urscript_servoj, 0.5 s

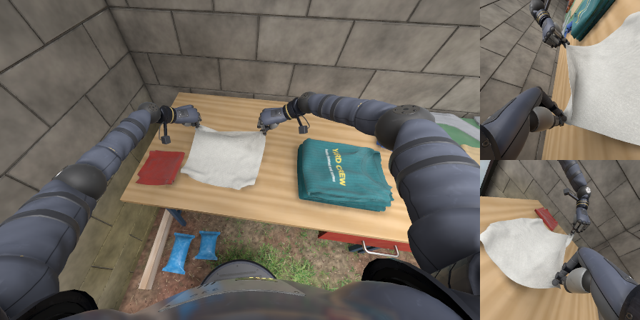R joints 77 28 -110 48 -21 48 76, 660 -151 917, 18 19 -97, 9 97 21, 0, tips 7 51 121, 19 36 120, 6 46 63, -10 43 56, -22 42 51. L joints 57 21 -55 44 100 -45 -92, 727 132 917, 43 -11 -89, -19 96 -21, 0, tips 8 -44 125, 18 -46 124, 6 -46 63, -10 -43 56, -22 -42 51. Torso joints 796. Base. Head -5 55. Camera 123 -7 1497, 57 -5 -82, -9 -100 0
servoj([1.3479, 0.4927, -1.9220, 0.8304, -0.3729, 0.8327, 1.3344]) # right
rq_move(255) # right
set_thumb([0.007, 0.051, 0.121]) # right
set_index([0.019, 0.036, 0.120]) # right
set_middle([0.006, 0.046, 0.063]) # right
set_ring([-0.010, 0.043, 0.056]) # right
set_little([-0.022, 0.042, 0.051]) # right
servoj([0.9891, 0.3653, -0.9572, 0.7676, 1.7488, -0.7912, -1.5984]) # left
rq_move(255) # left
set_thumb([0.008, -0.044, 0.125]) # left
set_index([0.018, -0.046, 0.124]) # left
set_middle([0.006, -0.046, 0.063]) # left
set_ring([-0.010, -0.043, 0.056]) # left
set_little([-0.022, -0.042, 0.051]) # left
set_torso([0.796])
set_base([0.000, 0.000, 0.0000])
set_head([-0.0875, 0.9604])

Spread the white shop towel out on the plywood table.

servoj([1.5022, 0.6238, -1.9850, 1.1359, -0.4000, 0.8098, 1.5152]) # right
set_thumb([0.016, 0.059, 0.119]) # right
set_index([0.020, 0.033, 0.118]) # right
set_middle([0.006, 0.045, 0.063]) # right
set_ring([-0.011, 0.043, 0.056]) # right
set_little([-0.021, 0.041, 0.051]) # right
servoj([1.0350, 0.5231, -1.0027, 1.0146, 1.8060, -0.9564, -1.4092]) # left
set_thumb([0.017, -0.067, 0.117]) # left
set_index([0.021, -0.029, 0.116]) # left
set_middle([0.006, -0.045, 0.063]) # left
set_ring([-0.011, -0.043, 0.055]) # left
set_little([-0.022, -0.042, 0.050]) # left
set_base([0.000, 0.000, -0.0004])
set_head([-0.0852, 0.9599])
